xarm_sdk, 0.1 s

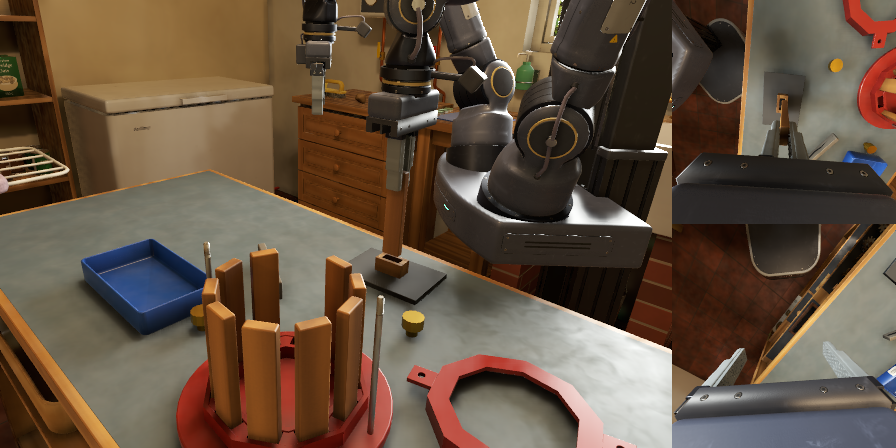R 444 -37 1022, 0 0 -100, 0 100 0, 110. L 315 319 977, 0 0 -100, 60 80 0, 11. Base. Camera 402 954 1180, 0 -92 -40, -100 -1 3
right.set_servo_cartesian([443.6, -37.4, 1022.3, -179.9, -0.1, 180.0])
right.set_gripper_position(850)
left.set_servo_cartesian([315.2, 319.1, 977.0, -179.9, 0.0, 143.5])
left.set_gripper_position(84)
base.move(0.0, 0.0, 0.0)

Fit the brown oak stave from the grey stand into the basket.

right.set_servo_cartesian([443.8, -37.4, 1022.2, -180.0, -0.1, 180.0])
left.set_servo_cartesian([336.8, 348.5, 991.7, -179.9, 0.0, 148.5])
left.set_gripper_position(0)
base.move(0.0, -0.1, 0.0)
